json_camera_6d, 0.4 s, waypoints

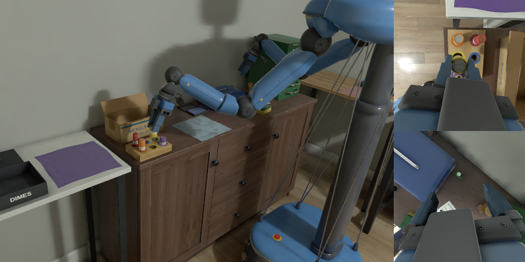R 277 -367 2049, -49 78 38, -1 -44 90, 94. L -176 -17 1339, -39 90 21, -54 -41 74, 30. Base. Camera 1511, 7 -90 -44
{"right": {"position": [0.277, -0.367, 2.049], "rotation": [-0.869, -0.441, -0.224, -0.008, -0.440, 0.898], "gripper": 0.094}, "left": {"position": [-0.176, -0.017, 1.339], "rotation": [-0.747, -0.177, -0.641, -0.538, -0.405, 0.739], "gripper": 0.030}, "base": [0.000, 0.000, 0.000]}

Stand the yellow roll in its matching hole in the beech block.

{"right": {"position": [0.278, -0.367, 2.049], "rotation": [-0.869, -0.441, -0.224, -0.008, -0.440, 0.898], "gripper": 0.094}, "left": {"position": [-0.179, 0.024, 1.360], "rotation": [-0.747, -0.179, -0.641, -0.537, -0.406, 0.739], "gripper": 0.000}, "base": [0.000, 0.000, 0.000]}
